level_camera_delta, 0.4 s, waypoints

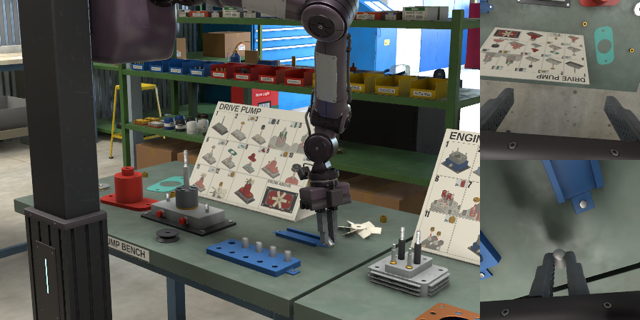R 197 531 1461, 8 99 -14, 86 0 51, 13. L -44 24 1960, 0 100 0, -74 0 68, 110. Base. Camera 574, 0 23 97, 100 1 0

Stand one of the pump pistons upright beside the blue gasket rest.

R500499498531518515487 L500500500500500500500 B500500500
